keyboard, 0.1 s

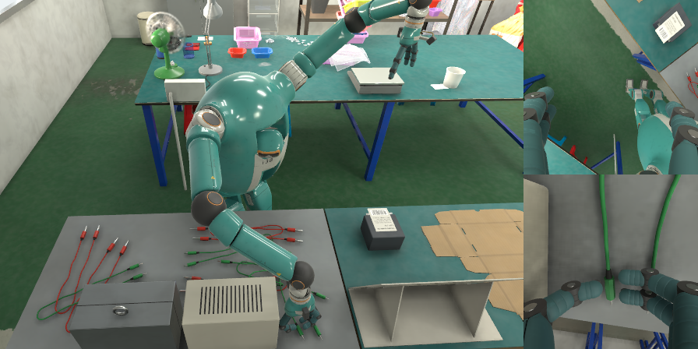R 131 1043 513, 5 99 -11, 93 -1 37, 16, tips 0 -17 129, 12 16 131, -12 16 130. L 506 530 1208, 0 100 0, -66 0 -75, 126, tips 0 75 145, 12 -74 147, -12 -74 147. Base. Camera 1052, 1 65 76, 100 -2 0

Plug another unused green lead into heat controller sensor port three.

R> f3
